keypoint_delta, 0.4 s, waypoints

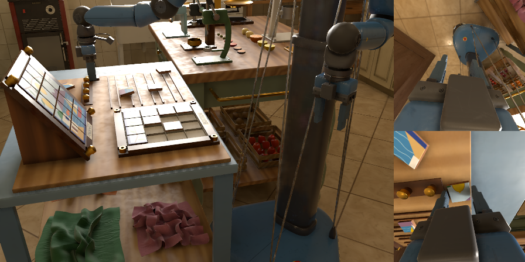R -421 488 1431, 0 100 0, -31 0 95, 56. L 351 450 916, 1 100 0, -70 0 71, 56. Base. Camera 1399, -1 46 89, 100 1 0

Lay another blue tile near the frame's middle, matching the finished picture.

R500502501497500509504499490 L500500500 B500500500
